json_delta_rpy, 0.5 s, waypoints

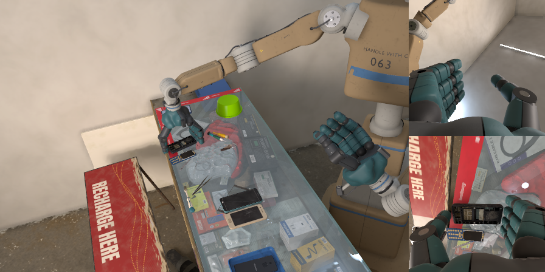R 421 -759 25, 0 0 -100, -86 50 0, 128, tips 0 -77 181, 43 76 184, 14 76 184, -14 76 184, -43 76 184. L 561 -111 349, -12 -82 56, 95 6 30, 67, tips 0 48 180, 43 -45 183, 14 -45 183, -14 -45 183, -43 -45 183. Camera 1428 85 1037, -65 -46 -61, -50 86 -12

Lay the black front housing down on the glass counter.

{"right": {"position": {"x": -0.1, "y": 0.4, "z": 42.5}, "grip": 0.83, "thumb": {"thumb_x": 0.0, "thumb_y": -1.7, "thumb_z": 0.0}, "index": {"index_x": 0.0, "index_y": -0.8, "index_z": -0.1}, "middle": {"middle_x": 0.0, "middle_y": 0.2, "middle_z": -0.1}, "ring": {"ring_x": 0.0, "ring_y": 1.0, "ring_z": 0.0}, "little": {"little_x": 0.0, "little_y": 0.9, "little_z": -0.1}}, "left": {"position": {"x": -0.2, "y": 0.0, "z": 0.1}, "grip": 0.44, "thumb": {"thumb_x": 0.0, "thumb_y": 1.0, "thumb_z": 0.1}, "index": {"index_x": 0.0, "index_y": -0.5, "index_z": 0.1}, "middle": {"middle_x": 0.0, "middle_y": -0.5, "middle_z": 0.1}, "ring": {"ring_x": 0.0, "ring_y": -0.5, "ring_z": 0.1}, "little": {"little_x": 0.0, "little_y": -0.5, "little_z": 0.1}}}
